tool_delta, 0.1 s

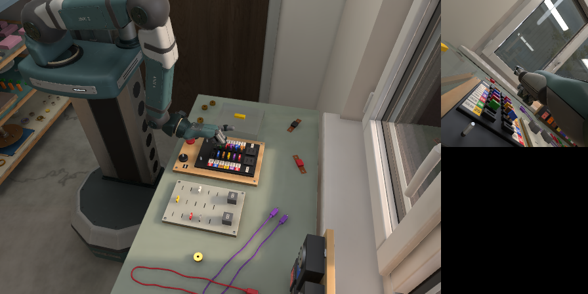R 6 772 707, 58 79 -19, 75 -62 -24, 0, tips 56 100 78, 23 50 62, 5 50 63. Base. Camera 1533, 0 73 68, 100 1 0

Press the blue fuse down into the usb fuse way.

R500493509500500500500t498500500i500501496m500502494 B500500500
